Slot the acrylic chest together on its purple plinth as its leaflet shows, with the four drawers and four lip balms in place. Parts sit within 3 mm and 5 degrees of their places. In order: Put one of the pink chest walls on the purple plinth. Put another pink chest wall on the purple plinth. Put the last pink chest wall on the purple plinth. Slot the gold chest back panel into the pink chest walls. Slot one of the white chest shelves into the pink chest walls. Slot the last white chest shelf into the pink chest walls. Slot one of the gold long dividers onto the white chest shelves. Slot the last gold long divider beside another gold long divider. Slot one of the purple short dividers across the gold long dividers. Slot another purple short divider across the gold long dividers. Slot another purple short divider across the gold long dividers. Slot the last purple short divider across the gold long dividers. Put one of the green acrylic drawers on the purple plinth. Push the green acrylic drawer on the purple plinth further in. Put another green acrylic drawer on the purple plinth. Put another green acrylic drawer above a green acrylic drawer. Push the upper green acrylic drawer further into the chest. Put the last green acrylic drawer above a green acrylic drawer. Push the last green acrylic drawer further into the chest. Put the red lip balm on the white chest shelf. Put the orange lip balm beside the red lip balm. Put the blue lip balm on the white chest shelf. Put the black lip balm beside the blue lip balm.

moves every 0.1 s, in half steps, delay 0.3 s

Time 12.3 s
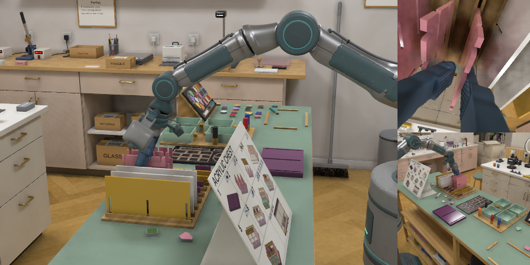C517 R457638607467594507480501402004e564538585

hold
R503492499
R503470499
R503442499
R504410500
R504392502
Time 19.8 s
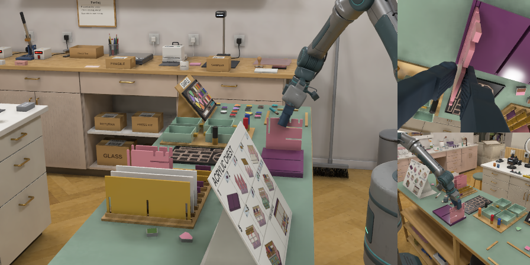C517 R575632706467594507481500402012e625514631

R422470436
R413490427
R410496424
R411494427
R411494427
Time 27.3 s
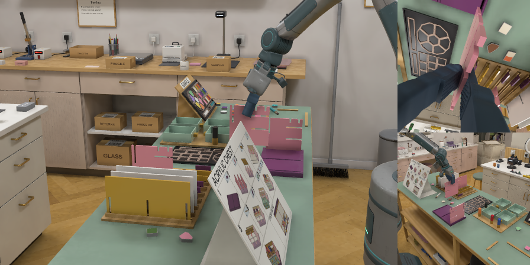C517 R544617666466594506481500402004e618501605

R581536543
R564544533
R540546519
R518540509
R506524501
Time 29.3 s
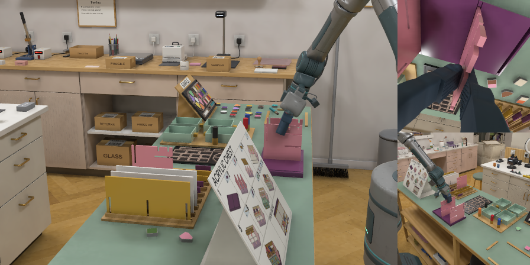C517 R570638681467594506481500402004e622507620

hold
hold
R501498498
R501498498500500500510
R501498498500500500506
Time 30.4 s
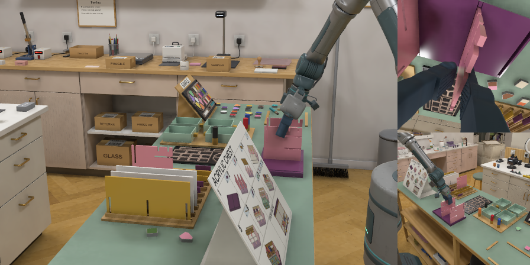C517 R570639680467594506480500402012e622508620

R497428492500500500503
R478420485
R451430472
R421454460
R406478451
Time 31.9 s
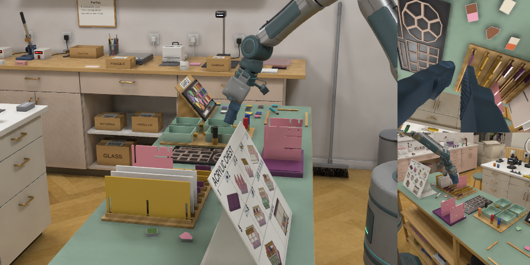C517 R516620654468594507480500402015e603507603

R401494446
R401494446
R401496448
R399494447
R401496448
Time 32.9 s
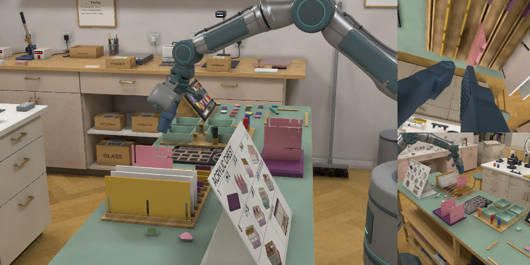C517 R467620630468594507480500402015e573529595

R499522497
R503508499
hold
hold
hold
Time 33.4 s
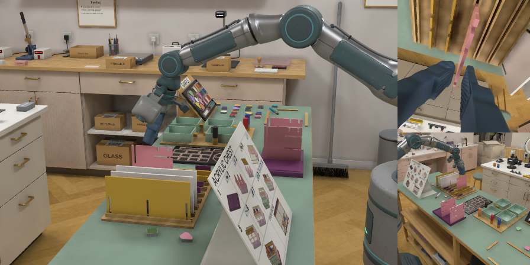C517 R461627627467594507480501402015e568535594

hold
R504498502
hold
R504496502
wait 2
R503514499
R503532499
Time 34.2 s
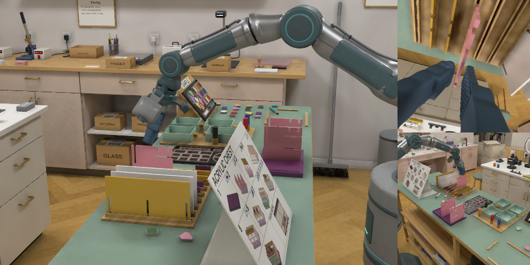C517 R461626628467594507480500402015e569535595

R502546501
R502542501
R504534502
R505522503500500500500
R505512503
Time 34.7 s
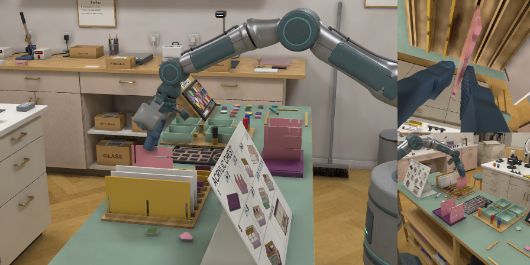C517 R461635628467594507480500402015e567539595

hold
hold
R501496498500500500485
hold
hold
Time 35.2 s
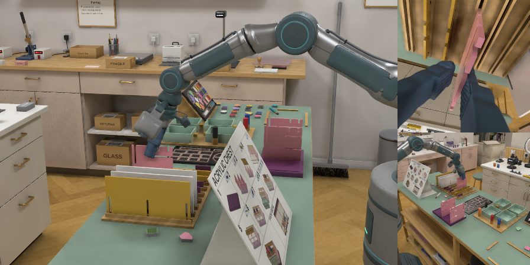C517 R461638629467594507480500402015e566540596

hold
R504494502
R504474500
R510450502
R538438509
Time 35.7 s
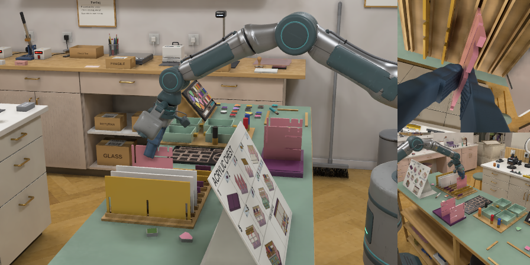C517 R461638629467594507480500402004e566540596

R569446517
R593466522
R604484528
R609496527
R609498527
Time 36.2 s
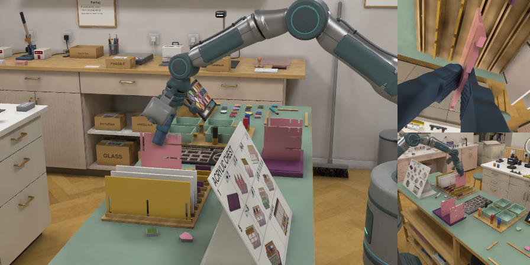C517 R475627632466594507480500402004e576526596

R609498527
R609496527
R609496527
R610496526
R610498526
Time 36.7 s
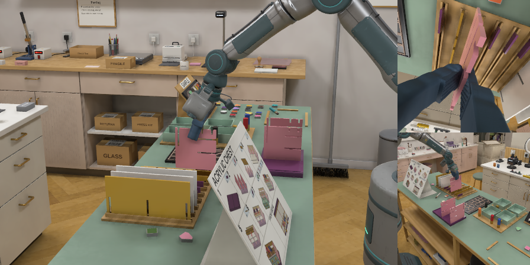C517 R500627638466594507480500402004e592512598

R610496526
R607496527
R607496527
R607498527
R610498526
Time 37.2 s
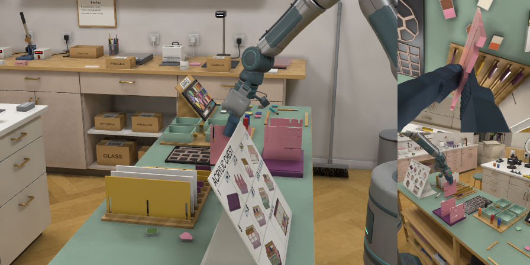C517 R528626645466594507480500402004e608503599

R610496526
R605498526
R590510521
R570526516
R542534509
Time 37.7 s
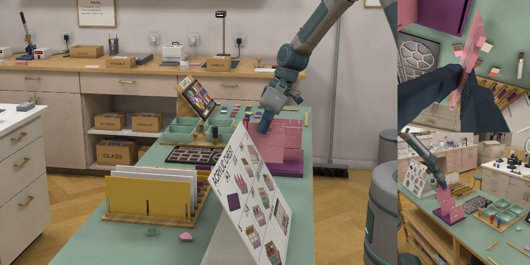C517 R558626652466594507480500402004e622497599

R520534505
R507522499
hold
hold
hold
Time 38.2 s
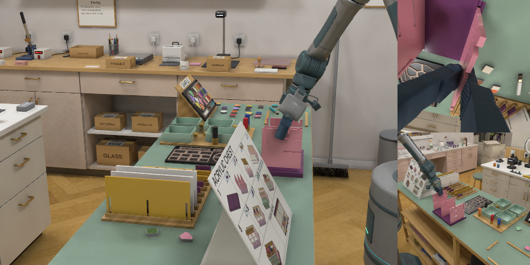C517 R565634655467594507480500402004e623499603

hold
hold
R500496496
hold
R500498496
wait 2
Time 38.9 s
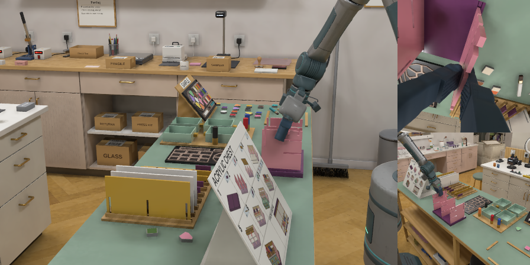C517 R565634654467594507480500402004e623498603

R501496498
R501498498
R501502498500498500500
R502508496
R504508497
R504508497
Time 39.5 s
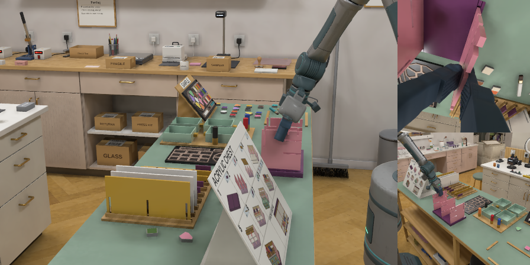C517 R565635654467594506481500402004e622499604

R501506498
R501508498500500500500
R501508498
R501508498
R501508498
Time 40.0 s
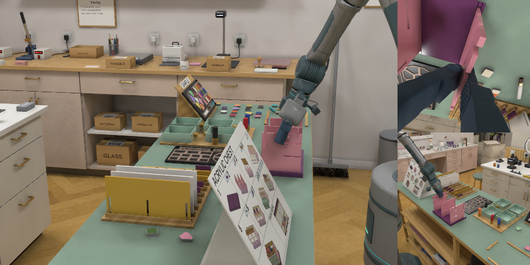C517 R565637654467594506481500402004e621500605

R501506498
hold
hold
hold
R501498498
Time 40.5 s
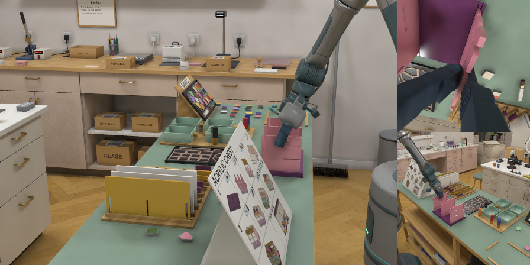C517 R565639654467594506481499402004e620501607

hold
hold
hold
hold
hold
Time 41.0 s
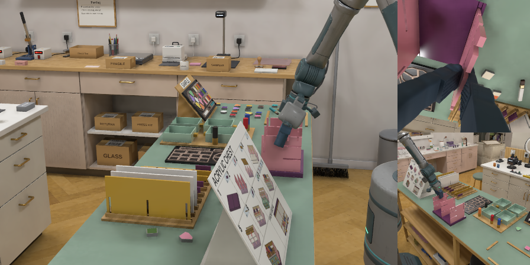C517 R565639654467594506481499402004e620501607

hold
hold
R501496498500500500510
R501498498500500500506
hold
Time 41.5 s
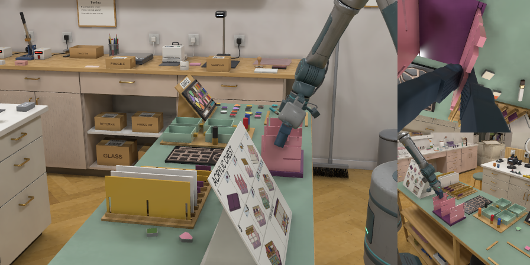C517 R565639654467594506481499402004e620501607

hold
R502496496
R501492494
R501484489
R501466489
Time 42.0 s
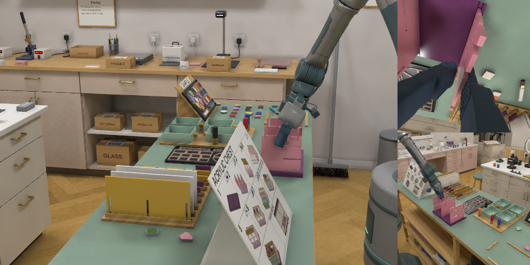C517 R565639654467594506481499402012e620501607

R501448494
R503446499
R503458499
R502476496
R501488498
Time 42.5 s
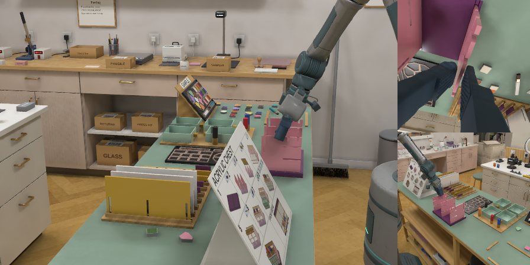C517 R565629653467594506481499402012e624497601

hold
hold
R502498496
R502498496502500501503
R497482492
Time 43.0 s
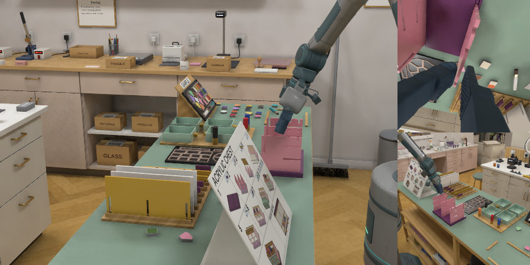C517 R565627653467594506481499402012e626496599

R489458486501500498500
R467450467500500496500
R441464443499500493500
R422484427497500492500
R415492422497500492500
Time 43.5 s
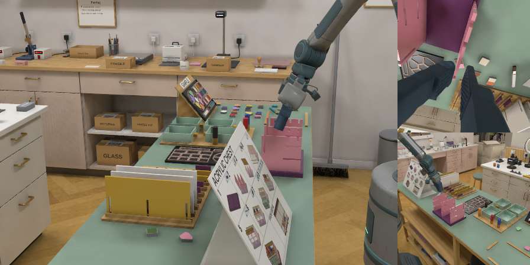C517 R560621649469595506481500402015e627494594

R416496420497500492500
R415496418499500493500
R415496418499500493500
R416496420497500492500
R416496420497500492500
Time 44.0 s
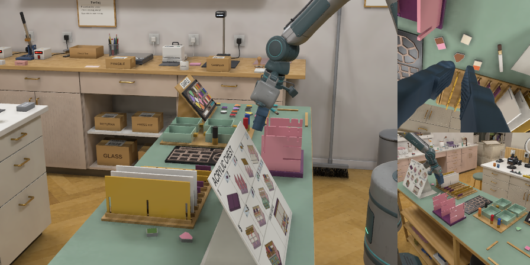C517 R538619630477597505480501402015e618496589

R416496420497498492500
R416496420496498494500
R416496420496500494500
R415496422497500492500
R415496422497500492500
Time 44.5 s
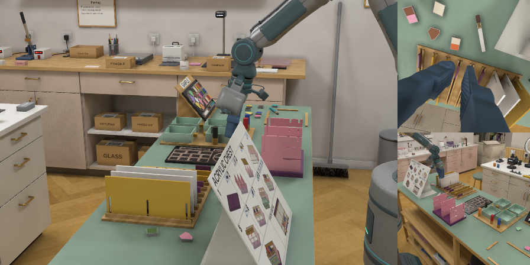C517 R518619612484599504481501402015e603501584

R416498420497500492500
R418496421496500494500
R418496421496500494500
R417496423499500493500
R417500423499498493500
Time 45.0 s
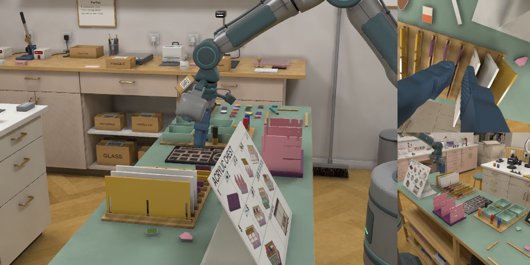C517 R496619592492600502480501402015e586512578

R419508424497498492500
R431526436496500494500
R449548454
R471556473498500499500
R490550489
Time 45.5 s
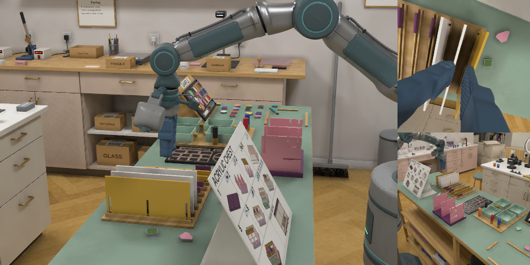C517 R473622572500600501480501402015e567532570

R499534497
R502514501
hold
hold
hold
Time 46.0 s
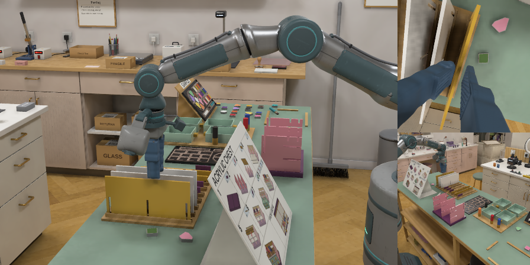C517 R470632569501600500480501402015e561540568

hold
hold
R506496505
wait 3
R504514502
R504530502
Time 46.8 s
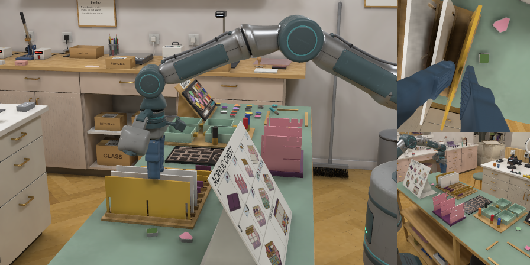C517 R470632570500600500480500402015e562540569

R503542504
R503540504
R505532504
R505522504
R505508504
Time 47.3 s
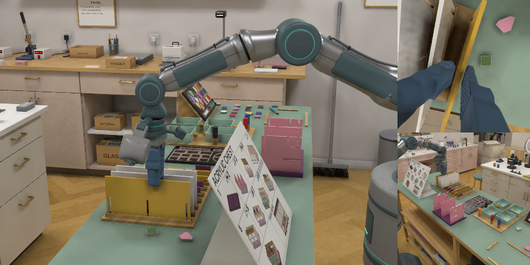C517 R470639570501600500480500402015e560543569

hold
hold
hold
R502498501500500500485
hold
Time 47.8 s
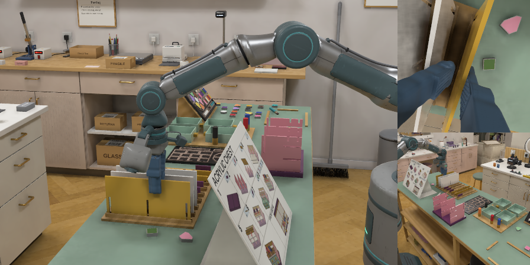C517 R471643571501600500480500402015e560544569

hold
hold
R504484502
R504460502
R504426502
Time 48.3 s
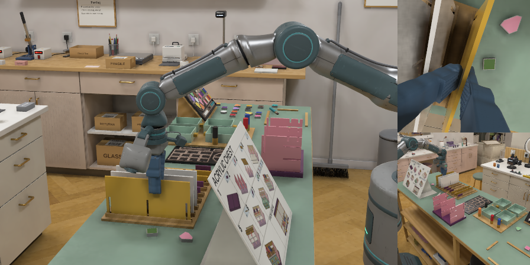C517 R471643571501600500480500402004e559544569

R505400504
R510388511500504500500
R520388523500510500500
R533396538500516500500
R546408553500522500500
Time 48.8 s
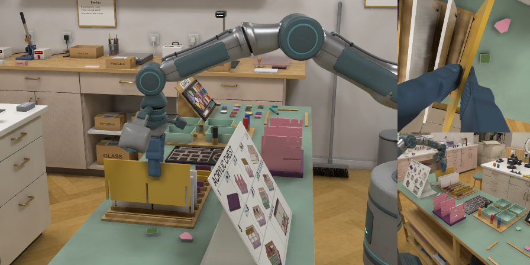C517 R471622572501600500479500402004e563537569

R556426569500526500500
R564448579500532500500
R570468586500536500500
R572482590500536500500
R574490591503536499500
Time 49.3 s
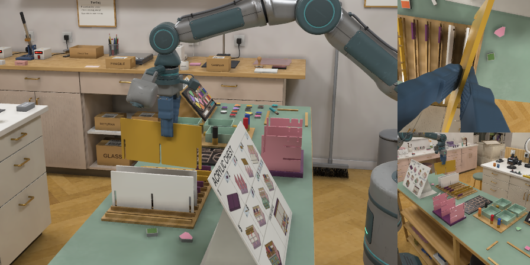C517 R484604587500600500457500410004e576521576

R574492591503536499500
R574494591501538498500
R574494591500538500500
R572496590500536500500
R572494590502536501500
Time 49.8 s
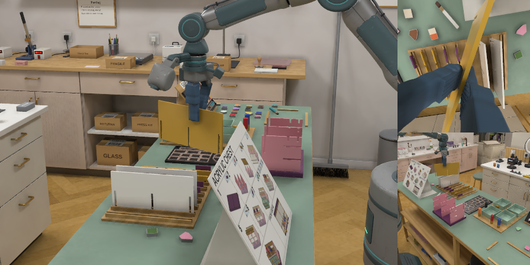C517 R501602608500600500432500426004e589510584

R573494588503536499500
R573494588501536498500
R573494588501536498500
R572496590501538498500
R572496590503538499500
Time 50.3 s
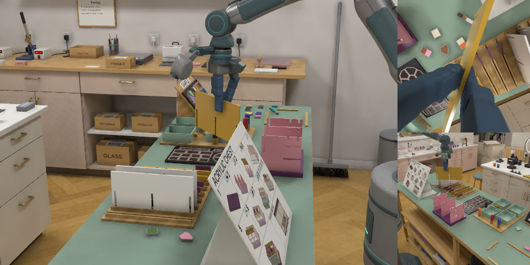C517 R520602631500600500412500452004e600505592

R572494590503536499500
R573494588502536501500
R571494587502536501500
R571494587501536498500
R571494587501536498500
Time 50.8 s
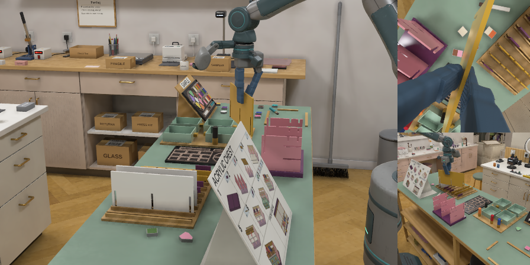C517 R538601654500600499401500484004e609503600

R566502580503534499500
R557516567503528499500
R540526546503520499500
R522534524
R508526506503504499500
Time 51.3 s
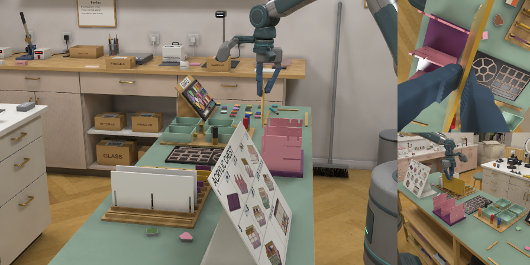C517 R555602675500600499401500514004e614504609

R504514497
R500500496500500500500
hold
hold
R500504496
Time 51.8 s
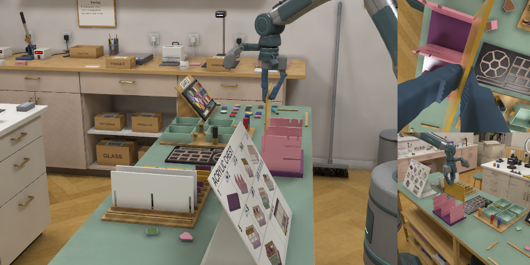C517 R558608679501600500402501519004e614506611

R499512493
R499516493
R500514496
R502508496
hold
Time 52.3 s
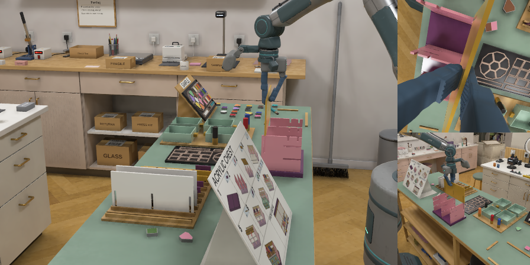C517 R557611678500600500402501519004e613506612

hold
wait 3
R500496496
R501496494
hold
R502496496
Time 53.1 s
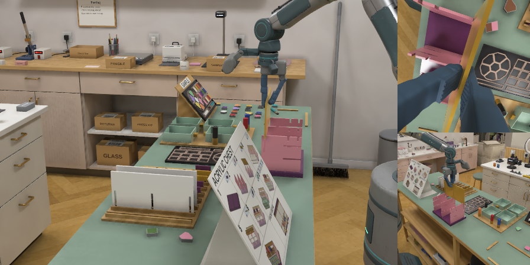C517 R557612678500600500402500519004e613506612

hold
R501498498
R501514498
R502532496
R502544496
R501544498500502500500
R503536499
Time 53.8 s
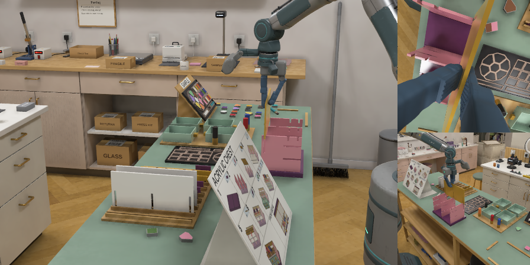C517 R557615678500600500402500519004e612507613

R504530497
R502526496
R502530496
R502538496
R501546498
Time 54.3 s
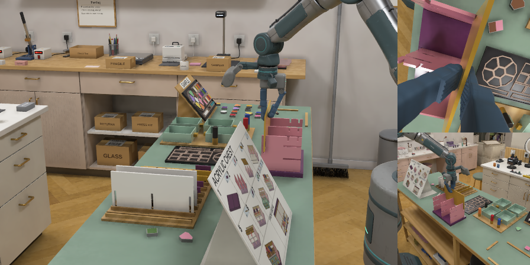C517 R557626678500600500402500520004e609510616

R501544498
R501538498
R502526496
R502518496
R501508498
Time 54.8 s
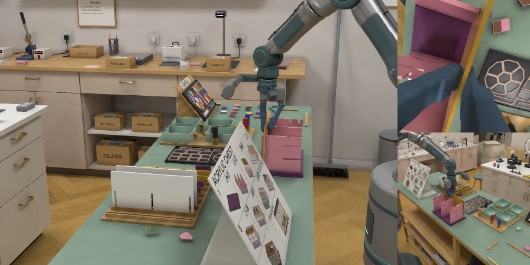C517 R557637678501600499402501520004e606515620

hold
hold
R501496498
hold
hold
hold
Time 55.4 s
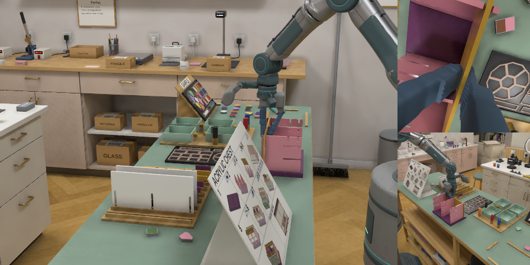C517 R557640678500600500402501520004e605516621

R502498496500500500510
R502498496500500500507
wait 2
R501490498
R498472499
R495448497
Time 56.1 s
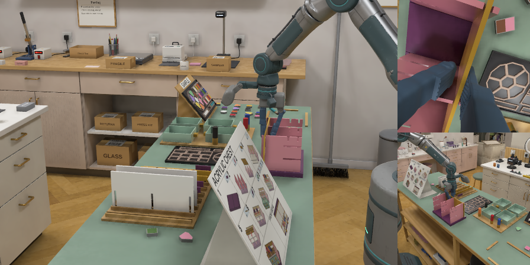C517 R557640677501600499402501520013e605516621

R493422492499496502500
R484416477499490502503
R460436450500476500500
R436468425501464498500
R422490412500456500500
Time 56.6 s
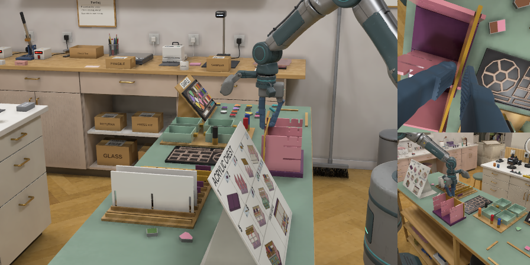C517 R555627676500600499401500517013e608511616

R423498410500456500500
R425500411499456502500
R423500410499456502500
R423500410497456501500
R424500408498456499500
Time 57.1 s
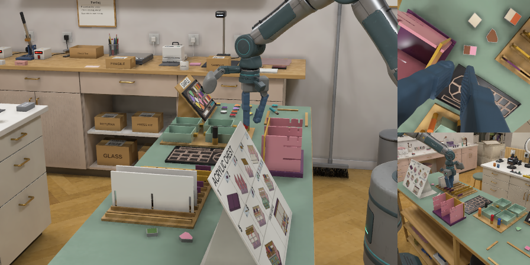C517 R535623654500600500403500477016e601509606

R423500410500456500500
R423500410499454502500
R423500410499456502500
R425500411499456502500
R422500412499456502500
